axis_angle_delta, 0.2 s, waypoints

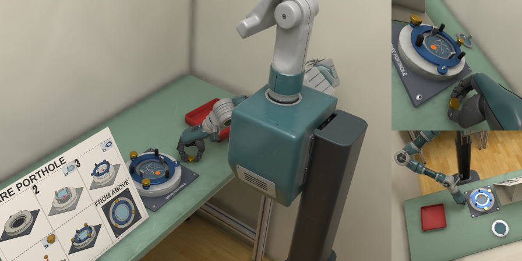R 437 -178 16, 1 0 -100, 89 46 1, 20, tips 15 28 125, 24 63 126, 6 62 125, -10 43 56, -22 42 51. Base. Camera -365 871 1112, 48 -64 -60, -78 -62 3

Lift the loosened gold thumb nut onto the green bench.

position: 0.0 0.0 -0.1; gripper: 2.3; thumb: 0.0 -0.2 0.0; index: 0.0 0.2 0.0; middle: 0.0 0.2 0.0; ring: 0.0 0.0 0.0; little: 0.0 0.0 0.0
base: 0.0 0.0 0.0
